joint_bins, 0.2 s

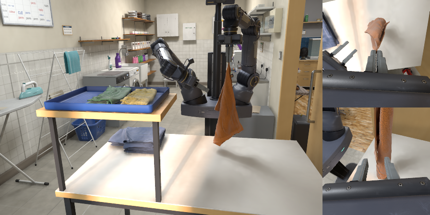R joints 11 43 24 72 19 87 -107, 487 -55 1149, -38 76 -53, 89 45 0, 36. L joints -48 29 -26 61 -6 99 -172, 461 62 1295, 3 -1 -100, 27 96 0, 2. Torso joints 588. Base. Camera 1803 14 1415, -94 -22 -27, -21 98 -3

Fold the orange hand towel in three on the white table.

127 131 129 127 125 132 124 84 136 123 149 133 119 127 128 8 129 128 128 128
